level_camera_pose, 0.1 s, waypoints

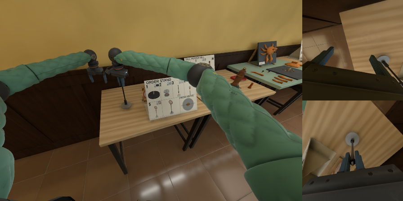R -219 396 660, 0 100 1, -93 -1 38, 15. L -448 435 778, 0 100 0, 99 0 -10, 110. Camera 617, 0 64 77, 100 0 0
R445599415500600501407499538015 L388609444500600500599500490110

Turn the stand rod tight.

R445600415500600500449500586000
